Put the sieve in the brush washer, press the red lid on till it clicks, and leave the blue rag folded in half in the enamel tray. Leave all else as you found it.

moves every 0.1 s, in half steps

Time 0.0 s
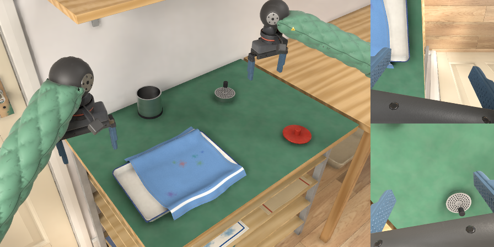C540 R571661510500600500409500459110e682645462 L444650402500600500409500459110e406647294

R503498500500500500493 L503496500
R493506507e483498504
R481518521500500500485e475482507
R465532536e461468510 L503498497
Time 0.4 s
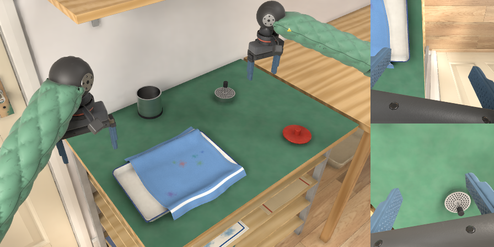C540 R568664513500600500409500459089e680643463 L444650402500600500409500459110e406647294

R453542552501500501487e441470514
R443546562e423494513
R438546565501500501486e407512513 L503496500
R436542567e399514510
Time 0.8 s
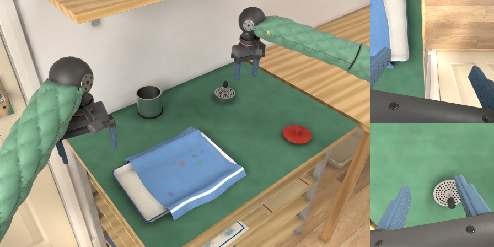C540 R556674526500600500409500459062e668639465 L444650402500600500409500459110e406647294

R438538565501500501494e396508507
R446528556e401506504
R457520544
R474510528
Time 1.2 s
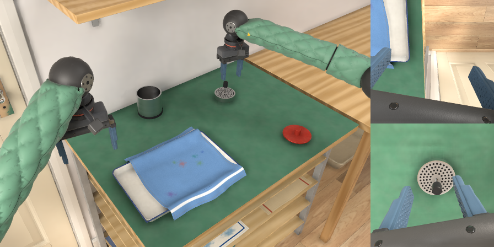C540 R545680538500600499409500459056e651640466 L444650402500600500409500459110e406648294

R492500512
hold
hold
hold
hold
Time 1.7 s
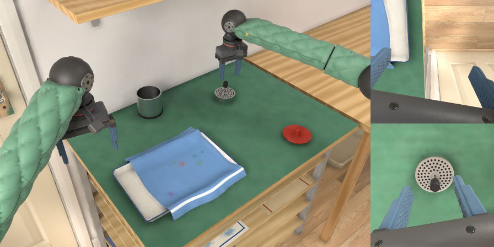C540 R544680538500600500409500459056e649640466 L444650402500600500409500459110e406647294

hold
R503496497
R503494497
hold
hold
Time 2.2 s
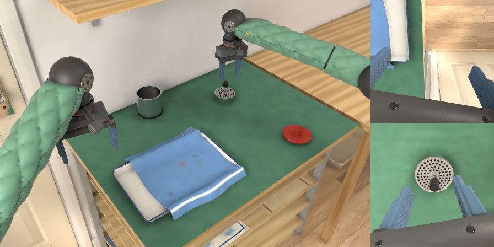C540 R544680538500600500409500459056e649640466 L444650402500600500409500459110e406647294

hold
R499518510
R495538520500500500495
R493556523
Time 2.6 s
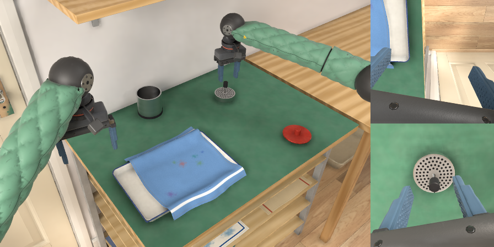C540 R543686541500600500409500459052e647641466 L444650402500600500409500459110e406647294

R492562520500500500488
R498558511
R502544504
R503520500
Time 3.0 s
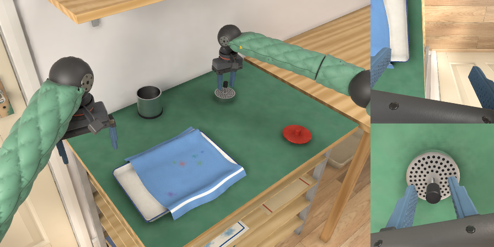C540 R543697544500600500409500459044e644646466 L444650402500600500409500459110e406647294

hold
R503498497
R501498499500500500460
R501498499500500500460
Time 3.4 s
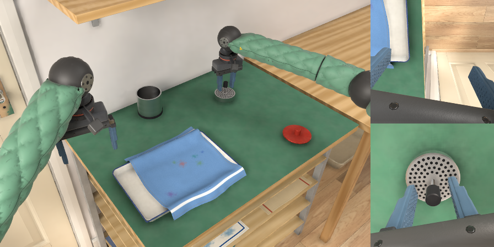C540 R542697544500600500409500459044e644647466 L444650402500600500409500459110e406647294

R501496499500500500460
R504498498500500500460
R504496498500500500479
hold
R501496499
hold
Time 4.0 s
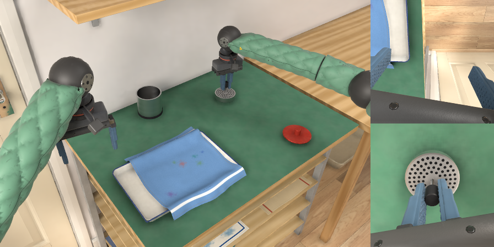C540 R542697544500600500409500459017e643647466 L444650402500600500409500459110e406647294

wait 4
R504496498
hold
hold
hold
R495474493
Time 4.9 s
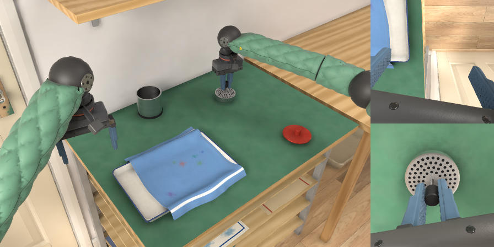C540 R543697544500600500409500459017e644647466 L444650402500600500409500459110e406647294

R488448486
R479418478
R473406473
R463404466
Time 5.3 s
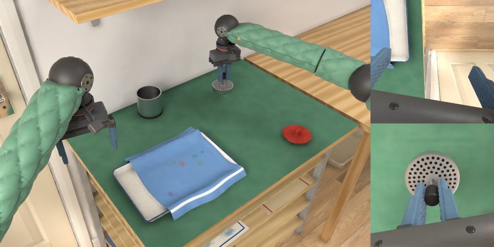C540 R538683540500600500409500459017e642640466 L444650402500600500409500459110e406647294

R453412457
R441432446
R429448438
R423472433
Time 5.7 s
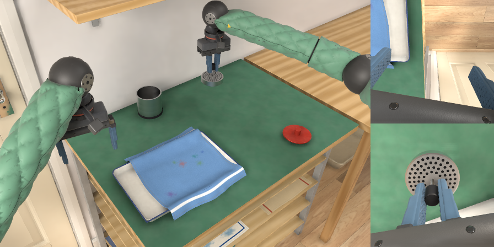C540 R525669529500600500409500459017e634633466 L444650402500600500409500459110e406647294

R425488434
R437496442
R454496458
R479496478
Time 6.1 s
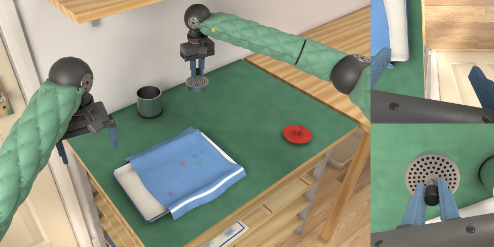C540 R512668518501600500409501459017e625633464 L444650402500600500409500459110e406647294

R494496492
hold
hold
B500499501
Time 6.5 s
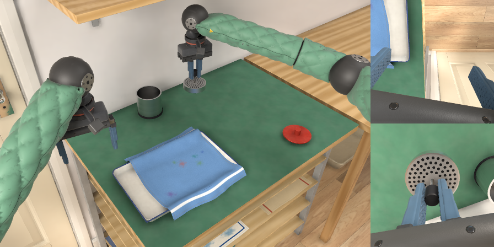C540 R511668517500600500409500459017e624633464 L444650402500600500409500459110e406647294

B504494507
B510484518
B517473529
R506502503499500501500 B522466538
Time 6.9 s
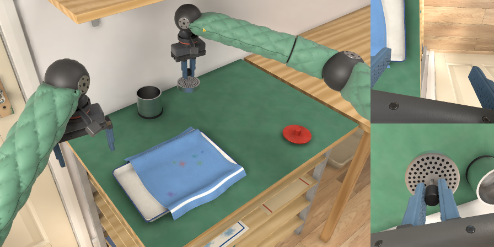C540 R503667518500600500411501454017e620633471 L443650400500600500411500454110e410648291

B525462542
B524463541
B521467537
B515476527
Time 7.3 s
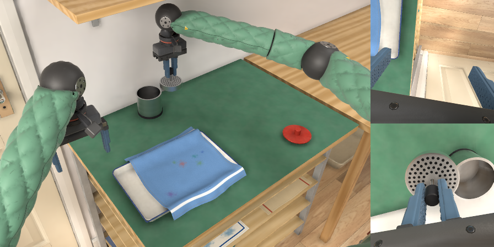C540 R487668521500600499417500444017e608633487 L441650397500600500417500444110e420647284

B508487515
hold
hold
hold
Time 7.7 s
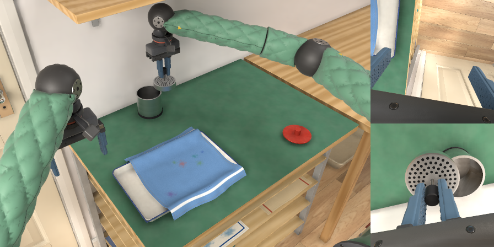C540 R483667520500600500418500442017e605633490 L440650394500600500418500442110e423647281

hold
R480504503
R452508499 L503496500
R431514494
